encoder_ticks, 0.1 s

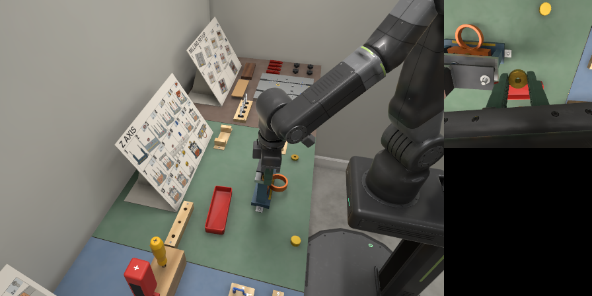R joints -33 24 101 0 54 -156, 428 160 198, 0 0 -100, -16 99 0, 27. Torso joints 481. Base. Camera 388 728 811, 21 -71 -67, -96 -27 -2
1674,2326,3202,2048,2662,269,27,481,0,0,2048

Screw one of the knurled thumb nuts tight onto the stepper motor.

1737,2296,3189,2048,2705,181,0,481,0,0,2048
